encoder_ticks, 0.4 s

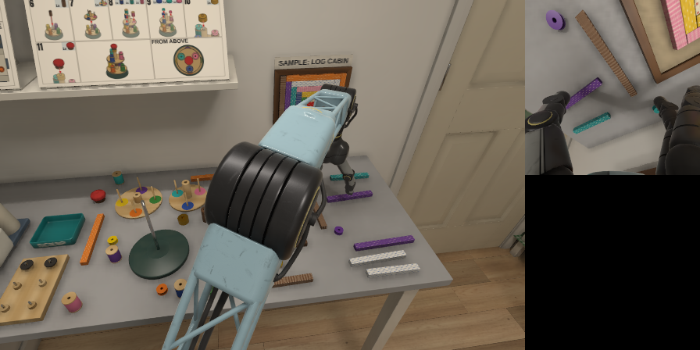R joints 22 33 14 72 -7 68 -84, 840 -170 77, 13 0 -99, 23 97 3, 148, tips 0 -87 176, 30 122 159, 0 85 178, -30 124 157. Torso joints 141. Camera 92 -165 679, 75 19 -63, 25 -97 1
2293,2427,2209,2869,1970,2821,1087,148,0,-87,176,30,122,159,0,85,178,-30,124,157,141

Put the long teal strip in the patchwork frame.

2319,2490,2237,2770,1958,2844,942,148,0,-87,176,30,125,156,0,85,178,-30,123,158,141
